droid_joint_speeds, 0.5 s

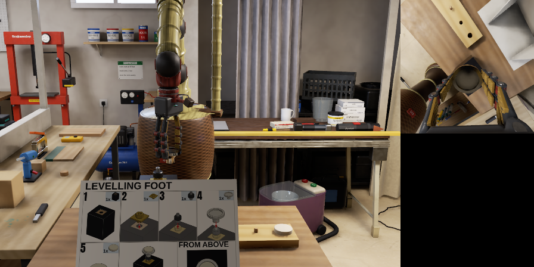R joints -12 25 24 79 1 52 124, 665 135 276, -1 1 -100, 92 -39 -1, 74. Torso joints 412. Camera 1952 456 666, -96 -16 -25, -17 99 0

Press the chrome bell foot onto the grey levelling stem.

[0.11, -0.03, 0.04, 0.07, 0.00, -0.08, -0.11, 0.53, 0.000]
